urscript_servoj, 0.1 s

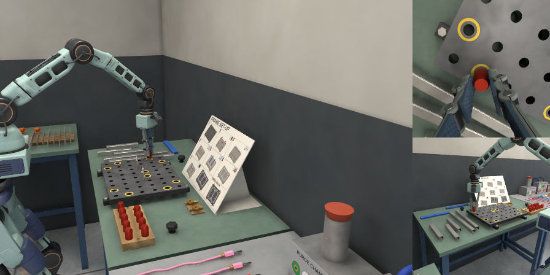R joints -10 52 7 78 -8 51 67, 604 151 883, 0 -1 -100, -74 -68 0, 23. Torso joints 390. Base. Camera 215 -1489 1454, 37 88 -29, 92 -39 -1
servoj([-0.1831, 0.9046, 0.1232, 1.3654, -0.1323, 0.8819, 1.1726])
rq_move(212)
set_torso([0.390])
set_base([0.000, 0.000, 0.0000])

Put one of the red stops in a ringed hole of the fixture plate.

servoj([-0.1847, 0.9157, 0.1210, 1.3670, -0.1329, 0.8683, 1.1732])
rq_move(255)
